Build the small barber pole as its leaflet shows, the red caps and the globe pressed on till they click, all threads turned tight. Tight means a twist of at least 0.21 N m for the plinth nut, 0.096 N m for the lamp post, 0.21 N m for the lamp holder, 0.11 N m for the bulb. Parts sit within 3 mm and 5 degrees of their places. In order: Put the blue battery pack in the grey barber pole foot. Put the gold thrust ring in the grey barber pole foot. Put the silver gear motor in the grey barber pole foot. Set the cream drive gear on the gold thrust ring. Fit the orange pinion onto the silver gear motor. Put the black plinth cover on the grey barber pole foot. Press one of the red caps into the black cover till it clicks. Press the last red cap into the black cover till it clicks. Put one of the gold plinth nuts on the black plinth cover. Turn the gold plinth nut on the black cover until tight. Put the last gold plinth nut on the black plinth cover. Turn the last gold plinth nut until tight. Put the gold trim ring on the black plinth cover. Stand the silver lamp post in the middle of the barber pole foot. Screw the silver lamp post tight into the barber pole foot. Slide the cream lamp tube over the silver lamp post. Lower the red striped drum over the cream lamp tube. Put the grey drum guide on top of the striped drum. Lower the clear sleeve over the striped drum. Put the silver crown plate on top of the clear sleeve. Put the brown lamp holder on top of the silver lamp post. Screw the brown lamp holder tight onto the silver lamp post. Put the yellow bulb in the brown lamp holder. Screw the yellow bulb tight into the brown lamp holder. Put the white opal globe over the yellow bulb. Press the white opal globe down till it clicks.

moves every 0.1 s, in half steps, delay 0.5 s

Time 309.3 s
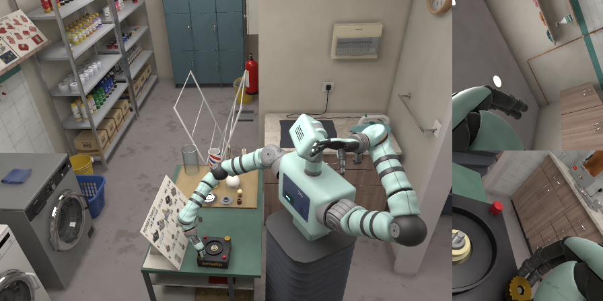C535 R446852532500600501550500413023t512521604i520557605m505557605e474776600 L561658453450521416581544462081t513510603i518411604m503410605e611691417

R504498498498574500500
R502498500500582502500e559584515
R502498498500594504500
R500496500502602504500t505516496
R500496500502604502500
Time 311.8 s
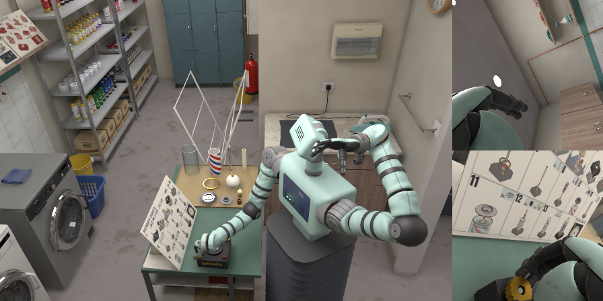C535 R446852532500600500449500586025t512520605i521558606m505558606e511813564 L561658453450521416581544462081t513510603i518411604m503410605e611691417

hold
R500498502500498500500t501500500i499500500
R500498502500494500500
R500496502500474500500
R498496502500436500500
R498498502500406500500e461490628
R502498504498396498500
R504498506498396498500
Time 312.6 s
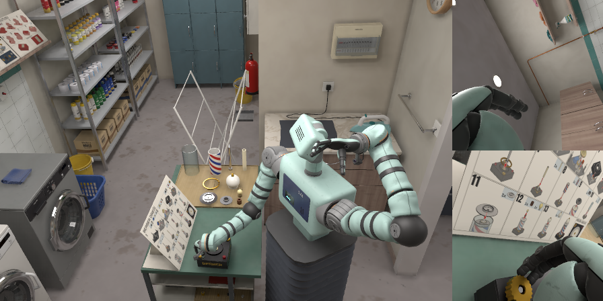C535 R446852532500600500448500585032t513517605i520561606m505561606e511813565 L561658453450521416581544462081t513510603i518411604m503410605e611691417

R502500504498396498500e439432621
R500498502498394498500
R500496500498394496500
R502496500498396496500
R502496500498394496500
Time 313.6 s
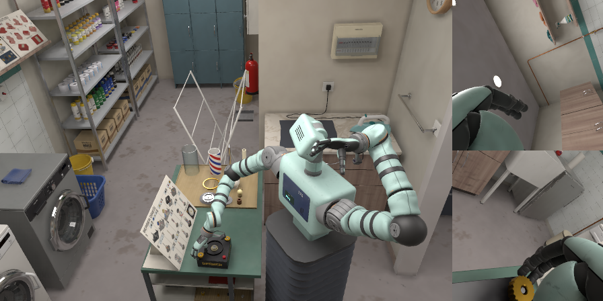C535 R446853532500600502423501436032t513517605i520561605m505562606e489790613 L561658454450521416581544462081t513510603i518411604m503410605e611691417

R498494498498426498500
R502494498498416498500
R502494500498404498500
R502496498500424498500
R500496498500466500500
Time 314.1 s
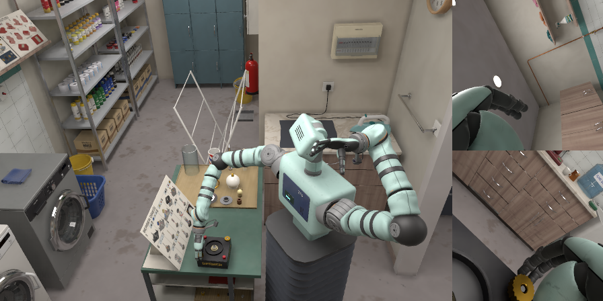C535 R445852533499600502487502401032t513517605i520561606m505562606e474769611 L561658453450521416581544462081t513510603i518411604m503410605e611691417

hold
hold
Rt500501500i500499500m500499500
Rt500506500i500494500m500494500
hold
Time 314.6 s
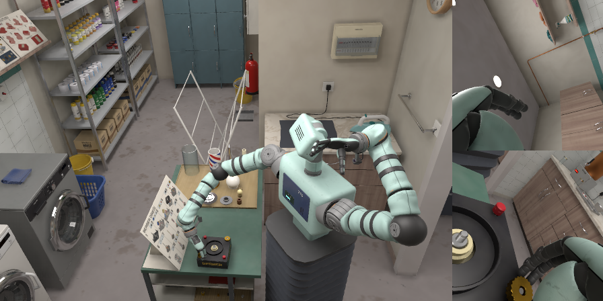C535 R446852532500600500556500417032t513517605i520561606m505562606e474777599 L561658454450521416581544462081t513510603i518411604m503410605e611691417

Rt500506500i500494500m500494500
Rt500503499i500498499m500498499
Rt501510497i499495498m500496497
Rt501516495i499493497m500493496
Rt501517495i499492498m500492497
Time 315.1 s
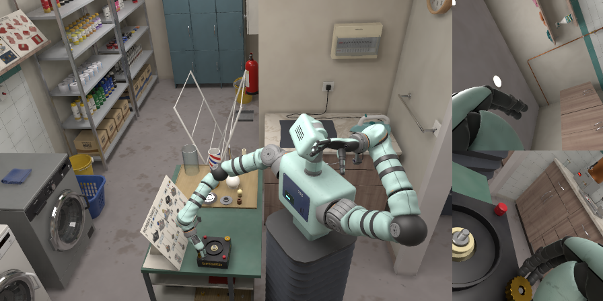C535 R446852532500600500556500417027t513520605i520559606m505559606e473777599 L561658454450521416581544462081t513510603i518411604m503410605e611691417

R502496500500502500500i499492498
R502496500500506500500
R502496500500512500500
R502496500500536500500
R500496500502572502500
R500496500502588502500
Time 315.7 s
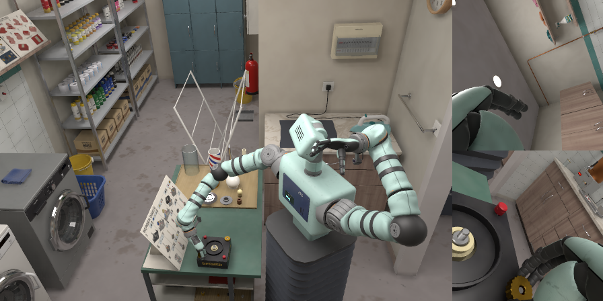C535 R446852532500600500556500417023t513522604i520557605m505557605e473777599 L561658453450521416581544462081t513510603i518411604m503410605e611691417

R500498502498584502500e500464540
R502498502498576500500e499470528
R504498498498572500500e522516529
R504498498498574500500e548562531
R502496500500578502500
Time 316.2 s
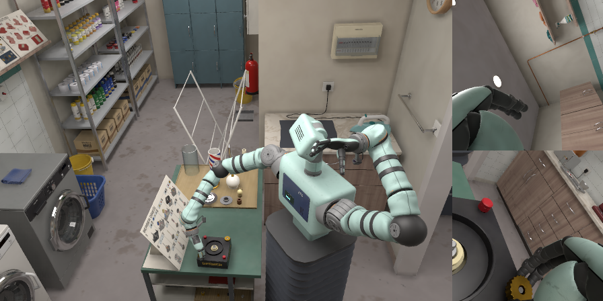C535 R446852532500600502529502404022t513522604i520557605m505557605e475775605 L561658453450521416581544462081t513510603i518411604m503410605e611691417

R500498500502590502500t505516495
R500498500502600502500
R500496500500604504500
R500498500502606504500
R500498500502606502500
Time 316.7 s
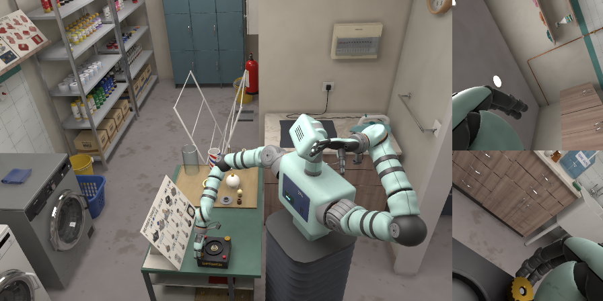C535 R446852532501600501456501410022t511522604i520556605m505557605e480776614 L561658453450521416581544462081t513510603i518411604m503410605e611691417

R500496500504604502500
R500496500504604500500
R500498500504604500500e549538368
R500496500504604500500
R502496500504592500500
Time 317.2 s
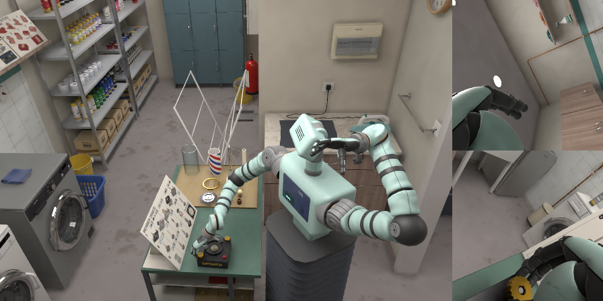C535 R446852532501600499402501480023t513522604i520556605m505557605e495800607 L561658454450521416581544462081t513510603i518411604m503410605e611691417

R504498500504554500500
hold
R502496502502502498500
hold
hold
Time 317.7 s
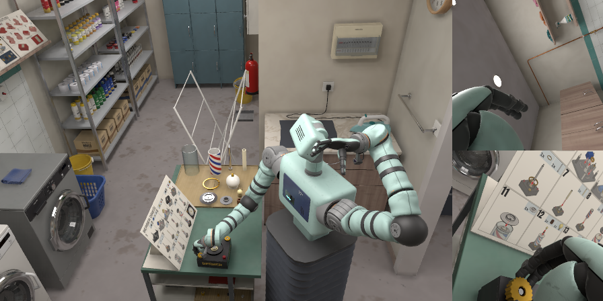C535 R445852532500600499430501571023t512521604i520555605m505556605e509813574 L562658453450521416581544462081t513510603i518411604m503410605e611691417

Rt502512498i499495499m500495499
Rt500503500i500498500m500499500
Rt500499500i500501500m500501500
R502498502t500498500i500501500m500501500
Rt500498499i500502499m500502499
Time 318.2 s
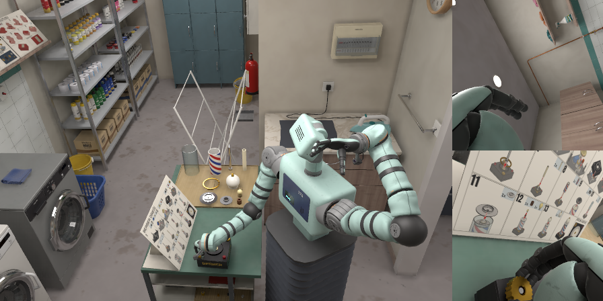C535 R446852532500600500449500586023t513521604i520556605m505557605e511812564 L561658453450521416581544462081t513510603i518411604m503410605e611691417

Rt500498500i500502500m500502500
hold
Rt500499500m500501500
Rm500501500
R500498502500496500500i500501500
R500498502500484500500
R498496502500448500500
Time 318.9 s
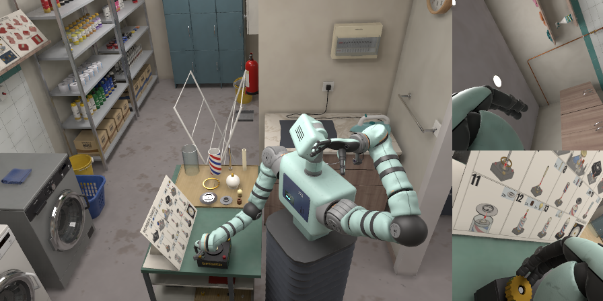C535 R446852532500600500448500586029t513518604i521560605m505560605e511812564 L561658453450521416581544462081t513510603i518411604m503410605e611691417

R498496502498412500500e468498620
R502498504498398500500
R504498504500396498500e445458637
R502500504500394498500
R502500502498394496500
R502496500498396496500
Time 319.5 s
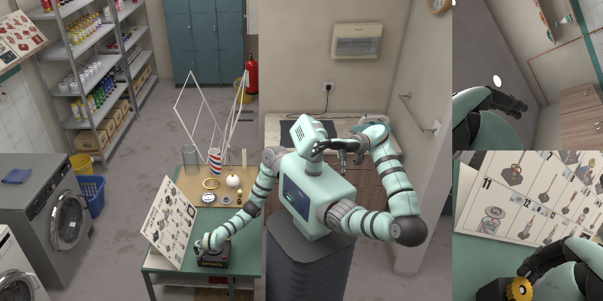C535 R445852532500600501434499575030t512518604i521561605m505561605e510813571 L561659453450521416581544462081t513510603i518411604m503410605e611691417

R500496500498396498500
R500496500498394496500
R500496502498396496500e433398524
R498494502496412498500
R498492502496426498500e437408481
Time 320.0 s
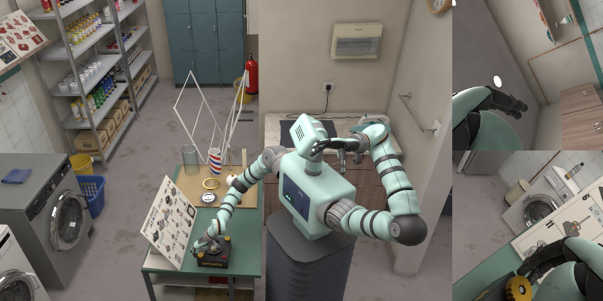C535 R446852532499600502401500486031t513518604i521561605m505561605e496801604 L561658454450521416581544462081t513510603i518411604m503410605e611691417

R496494502498430498500e450432469
R492494504500430498500e483492475
R498492498500424498500e503532476
R502494498498416498500
R502496500498406498500
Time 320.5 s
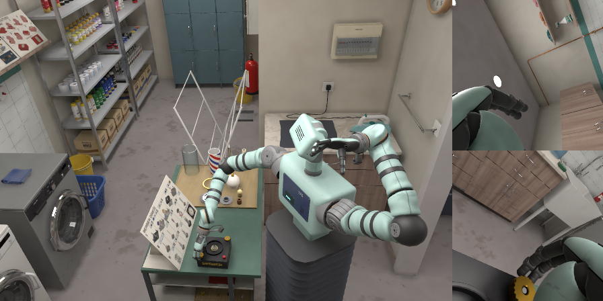C535 R446853532499600502453501412031t513518604i521561605m505561605e481778614 L561658454450521416581544462081t513510603i518411604m503410605e611691417

R500494498498420498500
R500494498500458500500
R500496498
hold
R502498502500500500500
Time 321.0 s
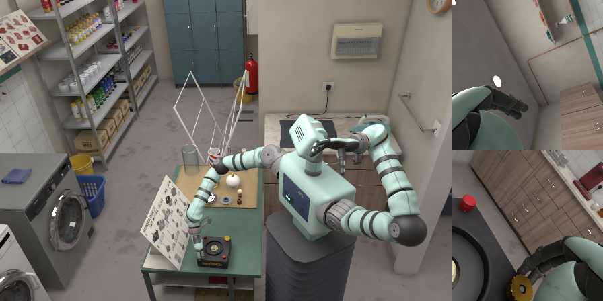C535 R446852533500600501523501403031t513518604i521561605m505561605e475775607 L561658453450521416581544462081t513510603i518411604m503410605e611691417

hold
hold
Rt500504501i499495500m500495500
hold
Ri500495500m500495500
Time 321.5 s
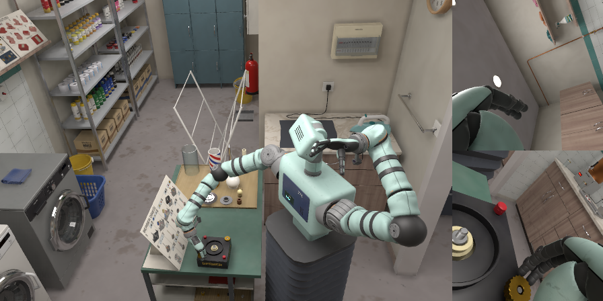C535 R445852532500600500557500418031t513518604i521561605m505561605e474778598 L561659453450521416581544462081t513510603i518411604m503410605e611691417

Rt500501500i500499500m500499500
Rt500507498i500497499m500497499
Rt501513496i499494498m500494497
Rt502518495i499492498m500492497
Ri499492498
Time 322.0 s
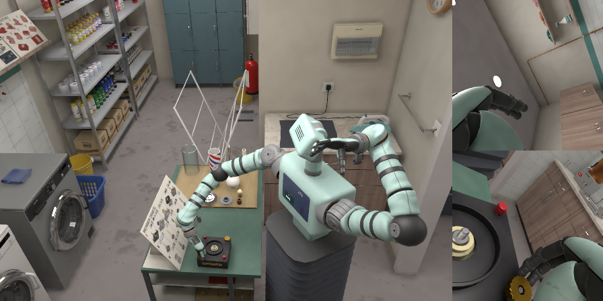C535 R446852532500600500557500418026t513520605i520558606m505558606e474778598 L561658453450521416581544462081t513510603i518411604m503410605e611691417

Ri499491498
R502496500500502500500
R502496500500506500500
R502496500500510500500
R502496500500530500500
R502496502502566500500
R502496502502588502500e509472559
R502498502500586502500
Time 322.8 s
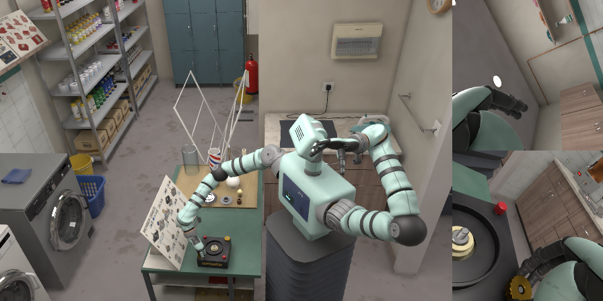C535 R445852532500600500556500417022t513521604i521557605m505556605e474778598 L561658453450521416581544462081t513510603i518411604m503410605e611691417

R502498502498576502500
R506498500498574500500e518508529
R506498498498576500500e548560533
R502498500500580502500
R502498500500590502500
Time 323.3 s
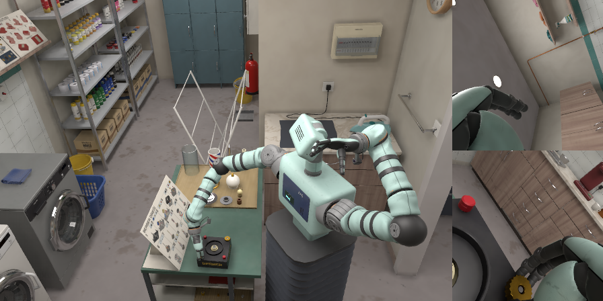C535 R445852532500600502507502400022t512522604i521557605m505557605e475775607 L561658453450521416581544462081t513510603i518411604m503410605e611691417

R502496500500600504500
R500496500500604504500
R500498500502606502500t505516496m500491497
R500498500502606502500
R500498500502604502500
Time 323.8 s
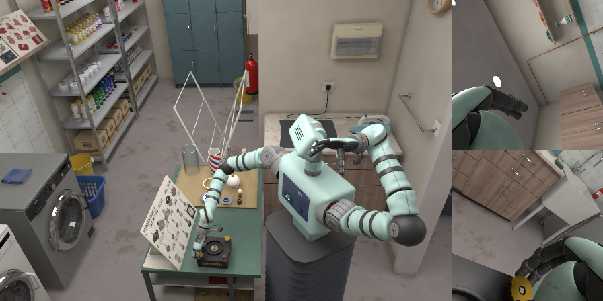C535 R446852532501600501438502421022t511522604i521556605m505557605e483781615 L561658454450521416581544462081t513510603i518411604m503410605e611691417

R500496500502604502500
R500496500504604502500t503517495m499493498e547540368
R500498498504604500500
R500498498504596500500e527500369
R504498500504560500500
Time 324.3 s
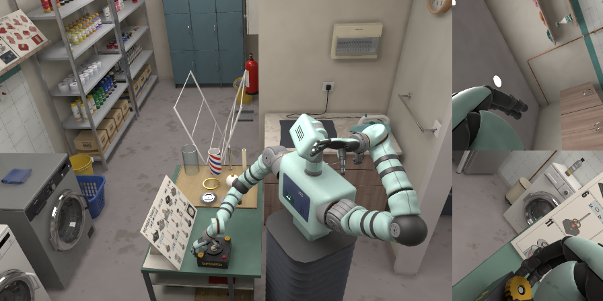C535 R446852532501600499400501507022t513521605i521556605m506556605e499804602 L561658454450521416581544462081t513510603i518411604m503410605e611691417

hold
hold
hold
Rt502513497i498494499m500495498
Rt500504499i499498499m500498499
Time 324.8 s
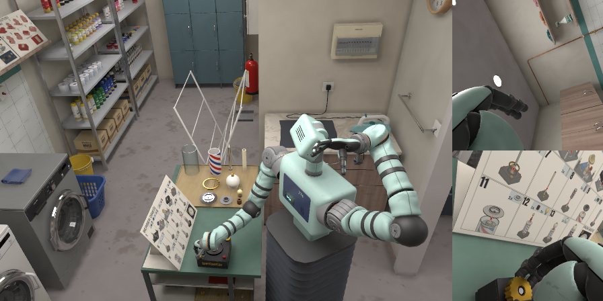C535 R446852532500600500445501584022t513521604i521556605m505556606e511813568 L562658453450521416581544462081t513510603i518411604m503410605e611691417

Rt500499500i500501500m500501500
Rm500501500
Rt500498500i500501500m500502500
Rt500498500i500502500m500502500
Rt500496500i500503500m500504500
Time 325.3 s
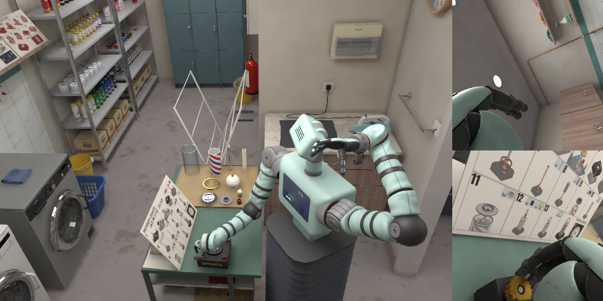C535 R446852532500600500448500586023t513521604i520557606m504556606e511813564 L561658453450521416581544462081t513510603i518411604m503410605e611691417

Rt500497500i500503500m500503500
Rt500499500
hold
Rm501500500
R500498502500498500500i499500500
R500498502500486500500
R498496502498452500500
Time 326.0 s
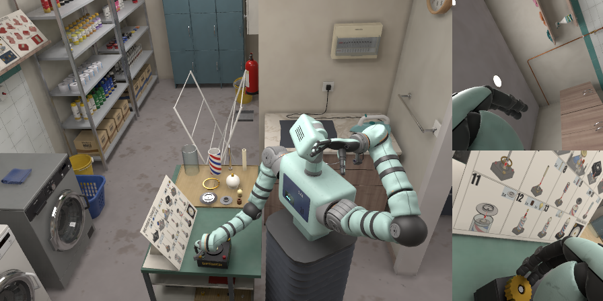C535 R446852532500600501448499586032t513517605i521561606m504561606e511813564 L561658453450521416581544462081t513510603i518411604m503410605e611691417

R498496502498416500500i500499500e470498617
R502498502500398500500
R504498504500394498500e445458637
R502500504498394496500
R502500502498396496500
R502496500498396498500e443416591
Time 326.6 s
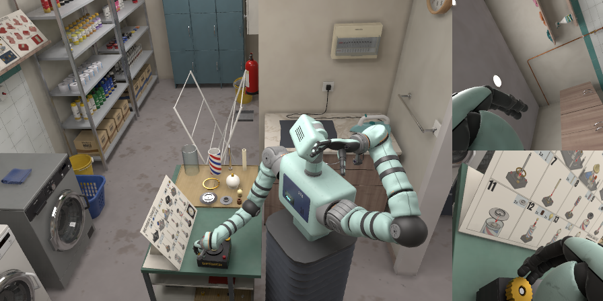C535 R445852532500600500428499570032t513517605i520562606m505561606e510814570 L561659453450521416581544462081t513510603i518411604m503410605e611691417

R500496500498394498500
R500496500498394496500
R500496502498398496500
R500494502496410498500
R500494502496424498500e439410483
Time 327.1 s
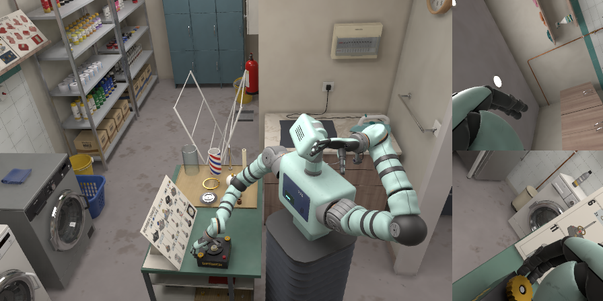C535 R446853532499600502402500479031t513517605i520561606m505561606e496802604 L561658454450521416581544462081t513510603i518411604m503410605e611691417

R496494502498432498500
R492494504500432498500e477480475
R496494500500428498500e503530480
R502494498498420498500
R502494498498408498500
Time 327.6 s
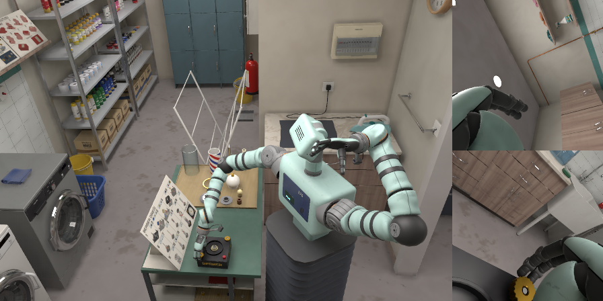C535 R447853532499600501458501409031t513517605i520561606m505561606e481778614 L561658454450521416581544462081t513510603i518411604m503410605e611691417

R502494498498412498500
R502496498500448500500
R500496498502484500500
hold
hold
